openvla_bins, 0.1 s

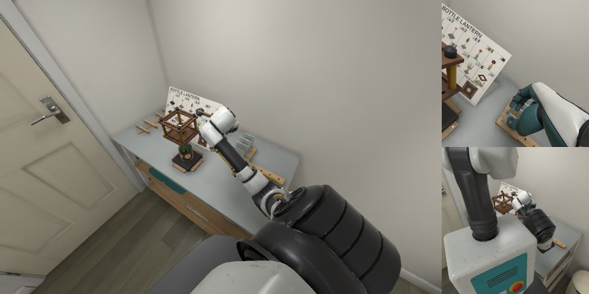R 15 -63 755, -11 58 81, 38 -72 57, 18, tips 15 31 124, 24 63 125, 6 64 125, -10 40 66, -22 39 59. Base. Head -41 46. Camera 1476, 1 -68 -73

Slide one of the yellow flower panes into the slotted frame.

140 135 139 130 129 134 48 128 128 128 128 128 128 128 128 128 128 128 128 128 128 128 128 128 128 128 128
